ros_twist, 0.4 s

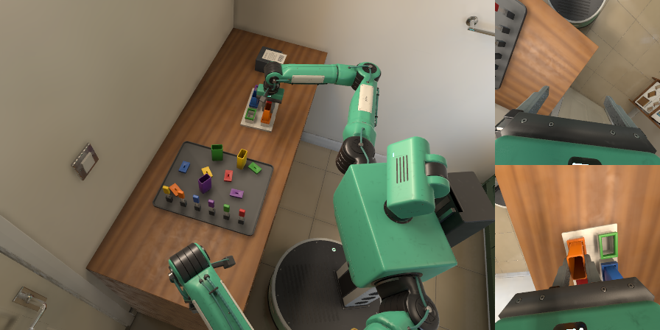R 290 -668 924, 0 0 -100, 94 -34 0, 27. L 617 117 1092, 0 0 -100, 0 100 0, 110. Base. Camera 558 349 2052, -11 -54 -84, -99 11 6

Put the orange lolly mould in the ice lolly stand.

right_twist: {linear: {x: 0.002, y: 0.000, z: -0.048}, angular: {x: 0.00, y: 0.00, z: 0.02}}
right_gripper: {position: 0.000}
left_twist: {linear: {x: 0.000, y: 0.000, z: 0.000}, angular: {x: 0.00, y: 0.00, z: 0.00}}
left_gripper: {position: 0.110}
cmd_vel: {linear: {x: 0.000, y: 0.000}, angular: {z: 0.000}}
